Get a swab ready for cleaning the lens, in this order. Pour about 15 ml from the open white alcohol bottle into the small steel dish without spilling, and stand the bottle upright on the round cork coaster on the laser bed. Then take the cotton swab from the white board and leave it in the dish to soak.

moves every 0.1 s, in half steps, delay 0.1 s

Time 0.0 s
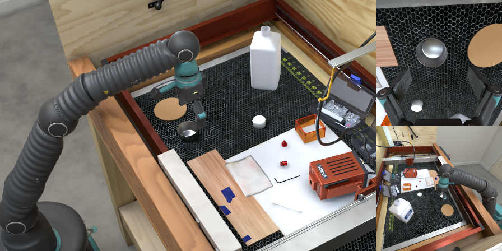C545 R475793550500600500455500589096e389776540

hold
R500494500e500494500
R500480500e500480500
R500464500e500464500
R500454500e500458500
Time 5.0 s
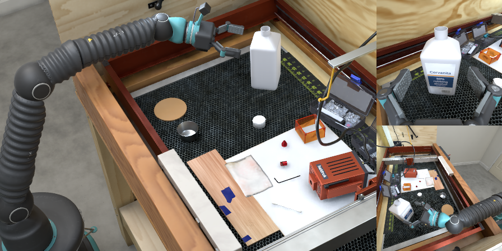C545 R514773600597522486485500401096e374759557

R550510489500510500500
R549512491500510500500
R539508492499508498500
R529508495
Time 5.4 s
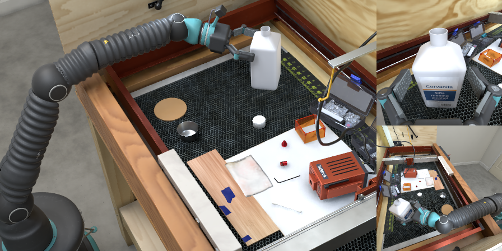C545 R524776598595522479479500402096e384765561

R520504495500504500500
R512502497
hold
hold
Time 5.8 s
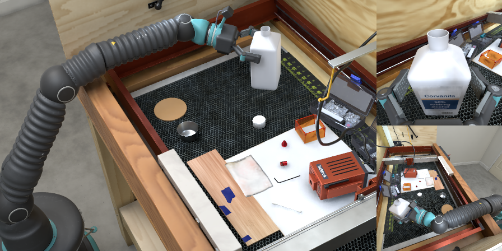C545 R527776597595522477476500403096e388768563

R500500500500500500477
hold
hold
hold
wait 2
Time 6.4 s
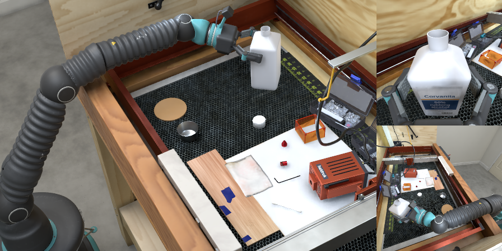C545 R527776597595522477476500403083e388768563

hold
hold
hold
hold
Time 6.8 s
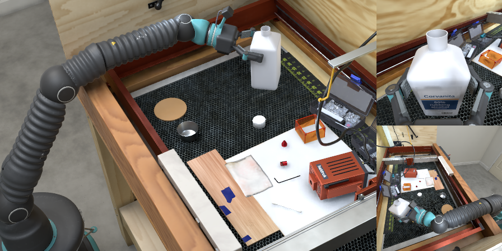C545 R527776596595522477476500403083e388768563

R492478497
R481456489503500501500
R461438475510504502500
R443444461517510503500
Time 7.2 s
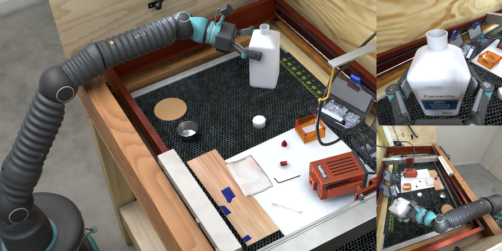C545 R526773596595523477476500403083e387767562

R430464452523516506500
R422486449529518510500
R421498447532518511500
R419500448534520510500
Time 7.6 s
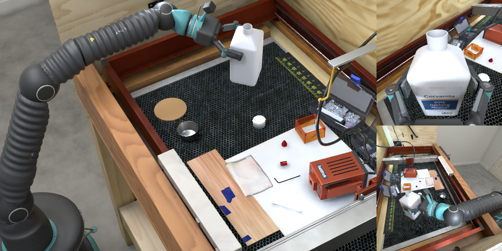C545 R512766587591531473467514407083e375759556

R420500446532520511500
R418500447532520511500
R418500447532520511500
R419500448535520512500
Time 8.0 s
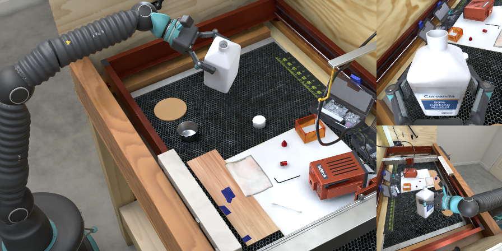C545 R495766576584545470454532418083e362753547

R421500447535520512500
R422500449533520513500
R430506456532518511500
R443512466533516508500
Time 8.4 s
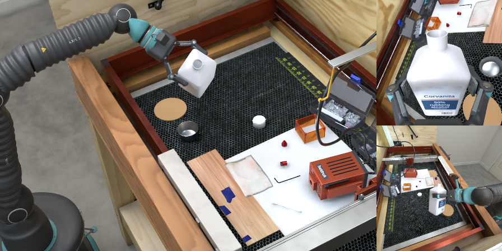C545 R478767566576558472440546434083e349750539

R463520480532510507500
R481526494532504507500
R492530502531502505500
R497528504530502503500
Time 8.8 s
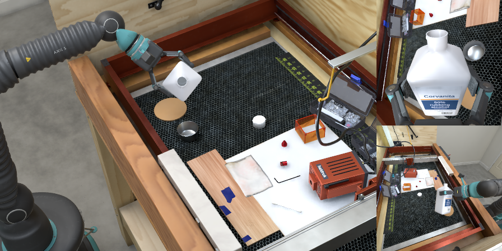C545 R469772562571568481433556451083e340749535

R497524504528500502500
R497520504524500504500
R498514501521500501500
R499510503516500501500
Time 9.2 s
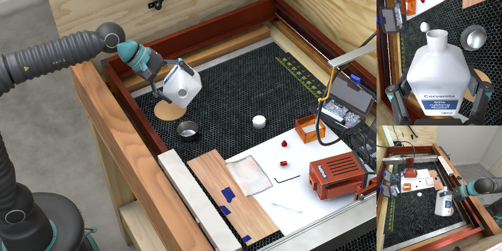C545 R469777562570571494432563463083e338749534

R498502501
R498500501504500500500
hold
R499496498504500500500
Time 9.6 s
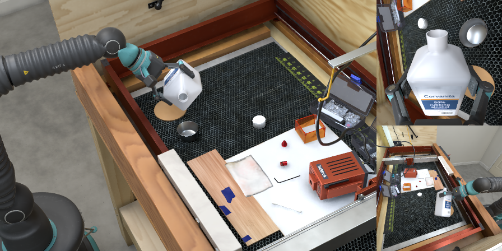C545 R469779563570572499432565467083e337749533

R500496500
hold
hold
hold
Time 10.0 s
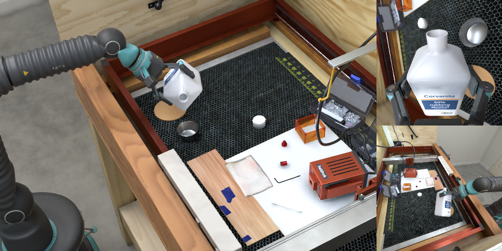C545 R469779562569572500432566468083e337749533

hold
hold
hold
hold
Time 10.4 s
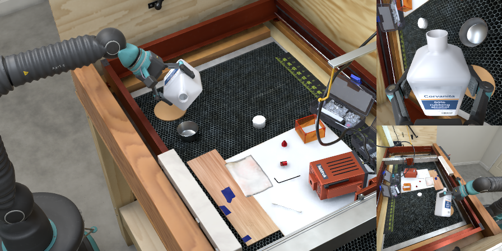C545 R469779563569572500432566468083e337749533

hold
hold
hold
R498504501509500500500
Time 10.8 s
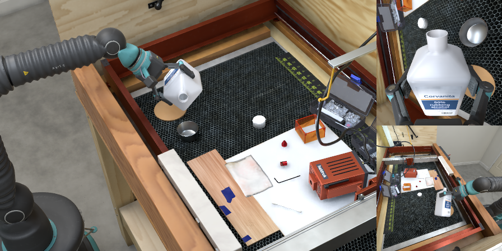C545 R469779563569572500432566468083e337749533

R498508501514500502500
R499506498512500501500
hold
hold
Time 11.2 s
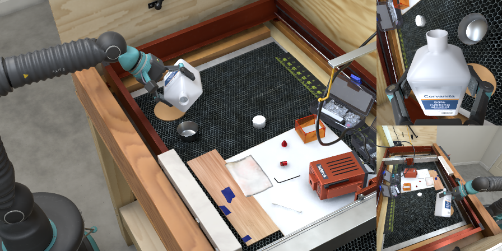C545 R469781563569572504431567472083e337749533

hold
R498496501
hold
R498494501
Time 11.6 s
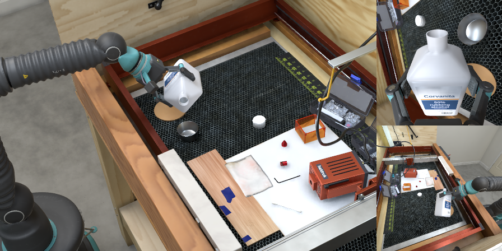C545 R469781563569572504431567472083e337749533

hold
R498496501
hold
hold
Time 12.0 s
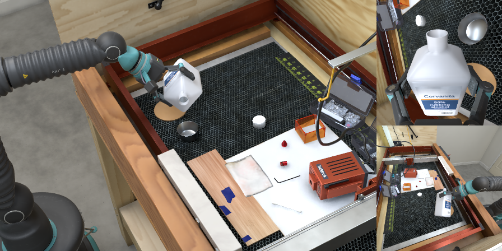C545 R469781563569572504431567472083e336749533

hold
hold
R497500499504500500500
R498500501507500501500
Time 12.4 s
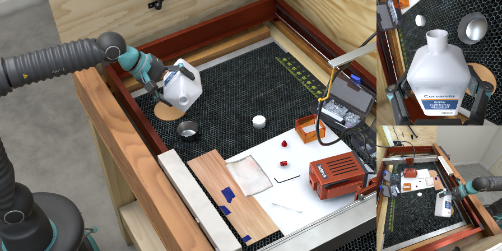C545 R469781563569572504431567472083e336749533

R500500500
R500498500
hold
hold
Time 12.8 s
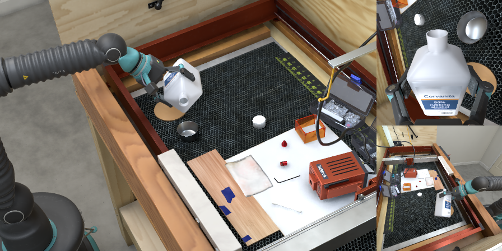C545 R469781563569573506431567473083e336749533

hold
hold
hold
hold
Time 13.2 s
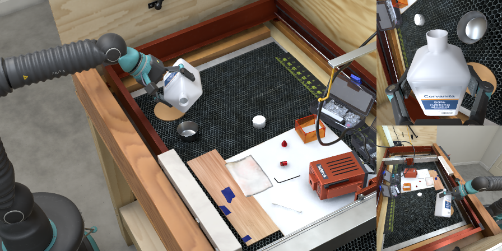C545 R469781563569573506431567473083e336749533

R498498501504500500500
R498500501506500499500
hold
hold
